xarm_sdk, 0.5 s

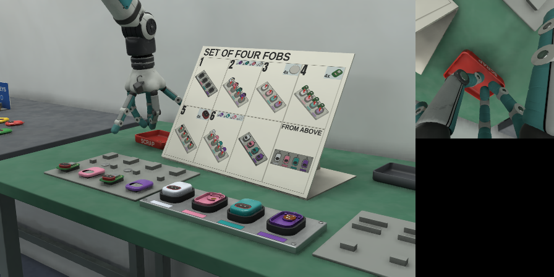R 739 -97 864, 10 -2 -100, 57 82 4, 13, tips 0 -15 147, 113 -37 129, 8 12 147, -9 12 147, -113 -37 129. Base. Camera -388 -700 1138, 90 35 -24, 36 -93 -1
arm.set_servo_cartesian([739.4, -97.2, 864.5, 177.9, 5.2, 144.8])
arm.set_gripper_position(72)
arm.move_thumb(0.0, -14.9, 146.9)
arm.move_index(113.2, -36.8, 128.9)
arm.move_middle(8.4, 11.9, 146.8)
arm.move_ring(-8.7, 12.0, 146.8)
arm.move_little(-112.9, -36.8, 129.0)
base.move(0.0, 0.0, 0.0)

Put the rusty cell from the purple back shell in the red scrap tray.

arm.set_servo_cartesian([625.2, -55.4, 873.3, 177.6, 6.6, 144.8])
arm.set_gripper_position(71)
arm.move_thumb(0.0, -14.3, 146.9)
arm.move_index(112.7, -36.7, 129.1)
arm.move_middle(8.6, 11.2, 146.7)
arm.move_ring(-8.2, 11.4, 146.7)
arm.move_little(-112.6, -36.8, 129.0)
base.move(-0.2, 0.0, 0.0)
